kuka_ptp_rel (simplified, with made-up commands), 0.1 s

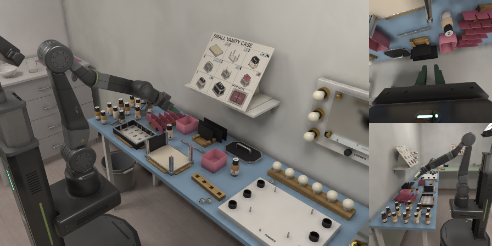R joints 5 5 111 -13 16 15, 511 -117 195, 73 -13 -67, 17 99 0, 18. Torso joints 245. Base. Camera -386 -1127 908, 60 63 -50, 73 -69 0

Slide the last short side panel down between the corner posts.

PTP_REL {A1 0.02, A2 1.05, A3 0.96, A4 -11.34, A5 -0.22, A6 13.17}
